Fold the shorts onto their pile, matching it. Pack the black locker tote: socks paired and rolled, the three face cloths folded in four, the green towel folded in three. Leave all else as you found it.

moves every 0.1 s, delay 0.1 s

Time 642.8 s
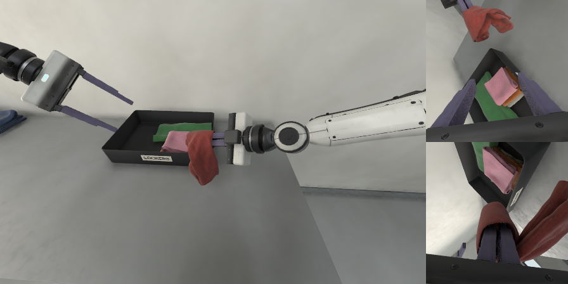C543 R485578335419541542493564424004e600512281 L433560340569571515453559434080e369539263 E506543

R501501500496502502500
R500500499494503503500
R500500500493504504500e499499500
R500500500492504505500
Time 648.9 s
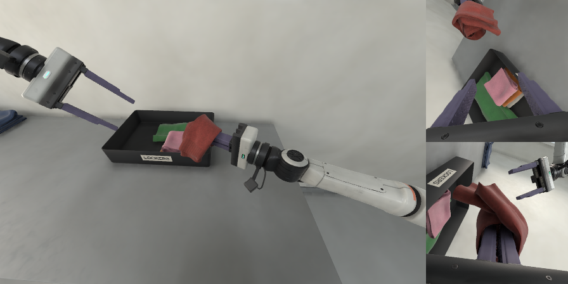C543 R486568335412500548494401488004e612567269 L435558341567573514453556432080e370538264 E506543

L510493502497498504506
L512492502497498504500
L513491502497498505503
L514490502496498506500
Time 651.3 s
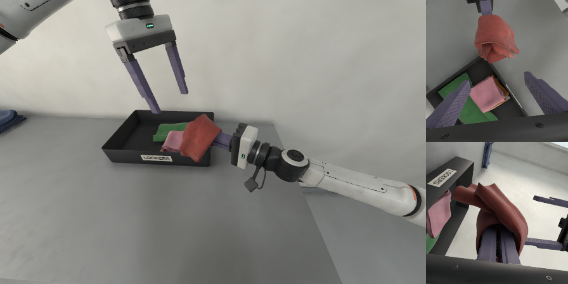C543 R486568335412500548494401488004e612567269 L472548341517598495452504412103e411512298 E506543

R499500500 L508500499499499503503
L506500500499499502500
L503500500499500502500e506494499
L501500500
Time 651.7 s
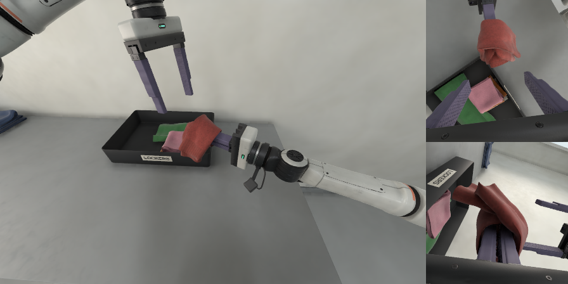C543 R485568335412500548494401488004e612567269 L475548341513599493452500412106e415510299 E506543

hold
hold
hold
hold
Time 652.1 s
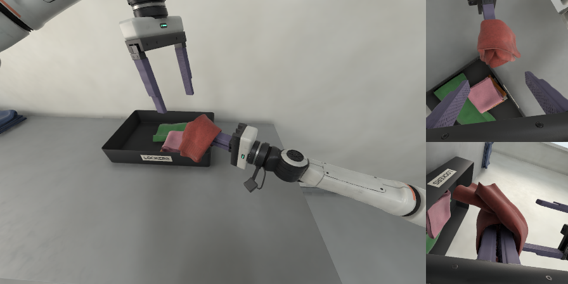C543 R485568335412500548494401488004e612567269 L475548341513599493452500412106e415510298 E506543

hold
hold
L501502499
L501505498500500500507
L501508497501500501500
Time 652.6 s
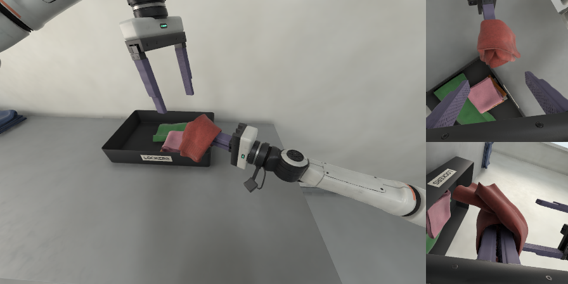C543 R485568335412500548494401488004e612567269 L475549341513599493452500412106e415510299 E506543

L502510496501500502513
L502513495501499502500
L502515494501499502510
L502516494501500502500
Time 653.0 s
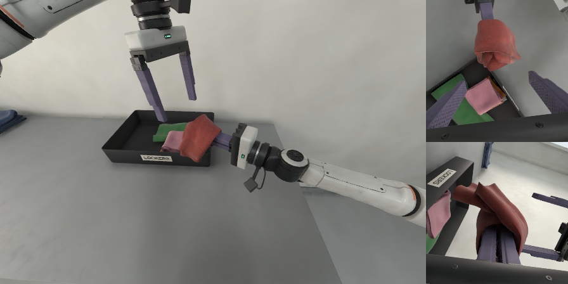C543 R485568335412500548494401488004e612567269 L476554339510599495453500412124e413512299 E506543

L503516495501500502500
L504515495501500502500
L503514496501500502500e499501500
L503514497501500502500
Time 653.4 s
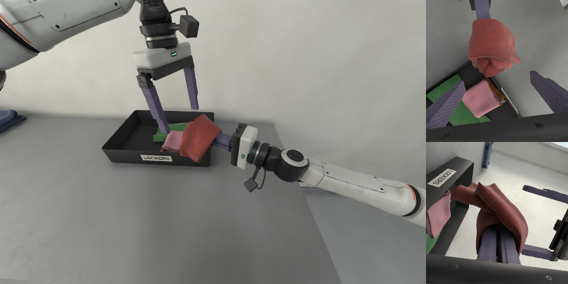C543 R486568335412500548494401488004e612567269 L477561337507600496453500412124e412514299 E506543

L503514498
L504516498501500501500
L503516498501500502500
L503516498501500502500
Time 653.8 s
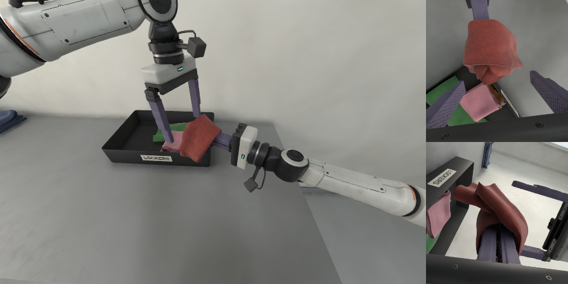C543 R486568335412500548494401488004e612567269 L478568336504600498453500412124e413516300 E506543

L504516498501500501500
L503516498501501501500
L503515498501500502500
L503513499
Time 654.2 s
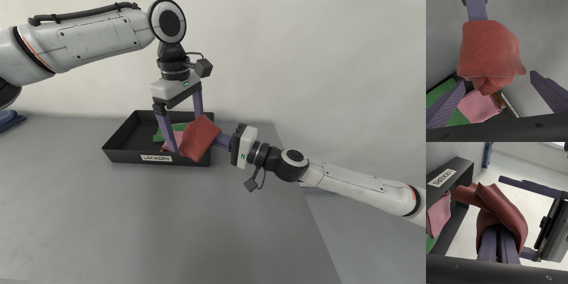C543 R485568335412500548494401488004e612567269 L480575335502600499453500412124e413519301 E506543

L503510499
L501507499
L501504500501500501488
L501502501
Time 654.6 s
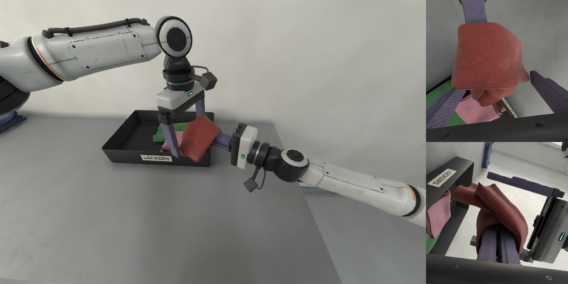C543 R485568335412500548494401488004e612567269 L481579334501600500453500412124e414520301 E506543

L501500501500500500474
L501500502
L501500502500500500460
hold
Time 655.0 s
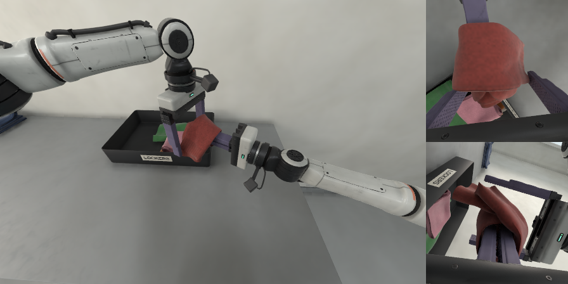C543 R485568335412500548494401488004e612567269 L481579335500600500453500412105e414520302 E506543

L501500501500500500490
L501500502500500500490e502497500
L501500502500500500490e502497500
L501500502500500500490e501499500
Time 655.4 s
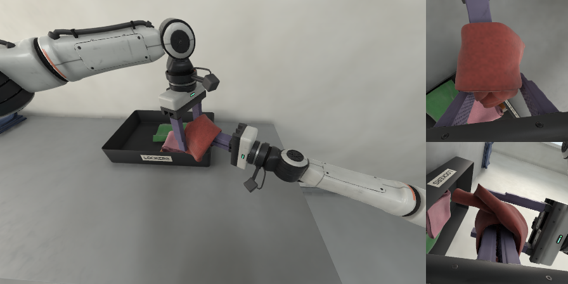C543 R486568335412500548494401488004e612567269 L482579336500600500453500412065e415519302 E506543

L501500501500500500490
L501500501500500500490
L501500502500500500490
L501500502500500500490
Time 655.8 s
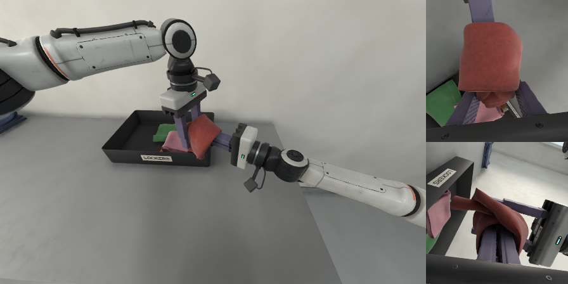C543 R486568335412500548494401488004e612567269 L482579336500600500453500412046e416519302 E506543

L500500501500500500490
L500500501500500500490
L500500501500500500490
L501500501500500500490
